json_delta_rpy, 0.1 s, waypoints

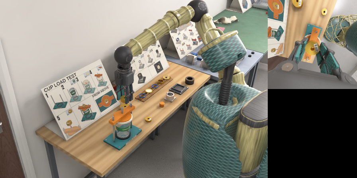R 471 203 242, -1 0 -100, -99 -16 1, 41. Camera -505 1040 1139, 61 -56 -55, -68 -73 -1

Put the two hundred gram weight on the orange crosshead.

{"arm": {"position": {"x": -6.3, "y": 22.5, "z": -10.7}, "rotation": {"roll": 0.5, "pitch": 0.0, "yaw": -0.2}, "grip": 0.28}}
